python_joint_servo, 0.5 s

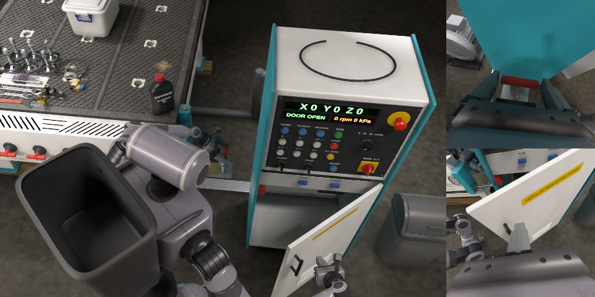R joints 6 41 18 85 -91 87 -70, 447 -407 772, 42 68 -60, 85 -53 0, 0. L joints 41 45 -63 66 -75 29 -56, 570 276 641, 53 -51 -67, -70 -71 -1, 86. Torso joints 281. Camera -284 -657 2263, 42 46 -78, 77 -64 3
right.servo_j([0.101, 0.723, 0.315, 1.481, -1.591, 1.513, -1.227])
right.gripper.move(0.000)
left.servo_j([0.721, 0.785, -1.107, 1.152, -1.315, 0.510, -0.979])
left.gripper.move(0.086)
torso.move(0.281)

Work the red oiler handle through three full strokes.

right.servo_j([0.101, 0.723, 0.314, 1.480, -1.591, 1.513, -1.228])
left.servo_j([0.723, 0.762, -1.105, 1.123, -1.312, 0.510, -0.994])
left.gripper.move(0.046)
